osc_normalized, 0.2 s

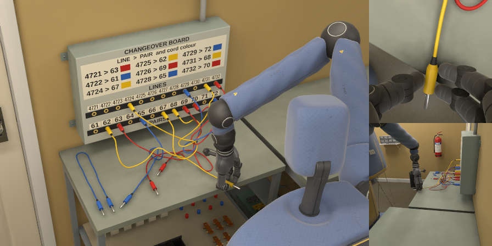R 633 -219 18, 8 -22 -97, 52 -82 23, 15, tips 0 -19 176, 15 19 178, -15 17 178. Base. Camera -484 616 1312, 69 -40 -60, -48 -88 3

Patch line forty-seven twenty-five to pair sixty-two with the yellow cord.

[0.016, 0.012, 0.001, -0.038, 0.035, -0.047, 0.81, 0.000, 0.000, 0.000, 0.000, 0.007, 0.001, 0.000, 0.000, 0.000, 0.000, 0.000, 0.000]
